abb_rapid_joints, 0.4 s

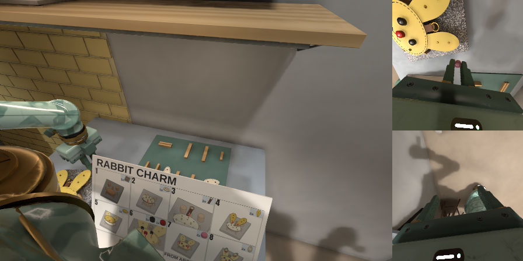R joints -5 24 21 126 157 141 3, 334 -397 83, 21 1 -98, -83 -52 -18, 91. L joints 80 116 -105 113 104 -70 -59, 188 577 109, 0 0 -100, 97 26 0, 15. Torso joints 379. Base. Head 40 41. Camera 116 55 604, 57 48 -66, 64 -77 0
T_ROB_R: MoveAbsJ [-4.5,24.3,20.7,126.2,157.1,140.8,3.2], vmax, fine, tool0;
T_ROB_R: g_MoveTo 90.6;
T_ROB_L: MoveAbsJ [79.5,116.5,-105.4,112.8,104.4,-70.5,-58.7], vmax, fine, tool0;
T_ROB_L: g_MoveTo 14.7;
Set_torso [379.3];
Set_base [0.0,0.0,0.0];
Set_head [40.0,41.3];

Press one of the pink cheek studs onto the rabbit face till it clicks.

T_ROB_R: MoveAbsJ [-4.5,24.3,20.5,126.1,157.0,140.8,3.2], vmax, fine, tool0;
T_ROB_L: MoveAbsJ [79.6,133.0,-113.1,123.3,97.2,-64.9,-70.9], vmax, fine, tool0;
T_ROB_L: g_MoveTo 0.0;
Set_base [0.0,0.1,0.0];
Set_head [39.9,41.3];
